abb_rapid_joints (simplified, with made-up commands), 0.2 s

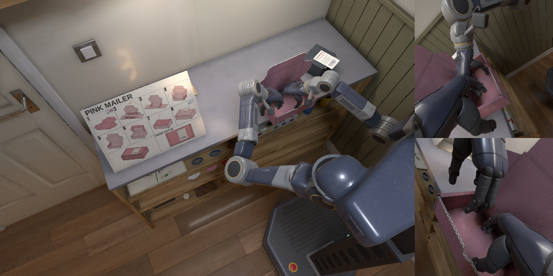R joints 13 29 -39 88 20 -73 -2, 535 -38 857, 1 0 -100, 85 52 1, 62, tips 15 8 124, 24 85 125, 6 85 125, -10 41 65, -22 40 58. L joints 32 56 -65 75 81 -79 -55, 516 76 902, 1 -2 -100, -8 100 -2, 63, tips 15 -7 124, 23 -85 126, 6 -85 125, -10 -42 70, -22 -40 56. Torso joints 591. Base. Camera -20 584 1961, 44 -17 -88, -43 -90 -4
T_ROB_R: MoveAbsJ [12.8,29.3,-39.3,87.7,20.3,-72.6,-2.1], v10, fine, tool0;
T_ROB_R: g_MoveTo 62.0;
T_ROB_R: Set_thumb [15.1,7.7,123.8];
T_ROB_R: Set_index [23.7,84.8,125.3];
T_ROB_R: Set_middle [6.2,84.5,124.7];
T_ROB_R: Set_ring [-9.7,40.7,64.7];
T_ROB_R: Set_little [-21.6,39.7,58.1];
T_ROB_L: MoveAbsJ [32.3,55.8,-64.5,74.8,80.7,-78.7,-55.2], v10, fine, tool0;
T_ROB_L: g_MoveTo 62.8;
T_ROB_L: Set_thumb [14.8,-7.3,124.1];
T_ROB_L: Set_index [23.3,-85.3,125.8];
T_ROB_L: Set_middle [6.1,-84.8,125.3];
T_ROB_L: Set_ring [-10.5,-41.9,70.4];
T_ROB_L: Set_little [-21.9,-39.5,56.1];
Set_torso [591.2];
Set_base [0.0,0.0,0.0];

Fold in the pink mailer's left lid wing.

T_ROB_R: MoveAbsJ [13.0,28.3,-39.6,86.5,19.9,-71.5,-2.6], v50, fine, tool0;
T_ROB_R: g_MoveTo 62.4;
T_ROB_R: Set_thumb [15.0,8.4,124.1];
T_ROB_R: Set_index [23.6,86.0,125.5];
T_ROB_R: Set_middle [6.2,85.4,125.7];
T_ROB_R: Set_ring [-9.7,40.8,64.9];
T_ROB_R: Set_little [-21.3,39.7,57.5];
T_ROB_L: MoveAbsJ [36.8,53.4,-61.2,78.5,83.9,-78.7,-55.2], v150, fine, tool0;
T_ROB_L: g_MoveTo 64.6;
T_ROB_L: Set_thumb [15.1,-7.3,124.1];
T_ROB_L: Set_index [23.2,-86.5,125.8];
T_ROB_L: Set_middle [6.1,-85.8,125.3];
T_ROB_L: Set_ring [-9.5,-39.9,66.4];
T_ROB_L: Set_little [-20.9,-38.5,59.1];
Set_base [0.1,-0.1,0.0];
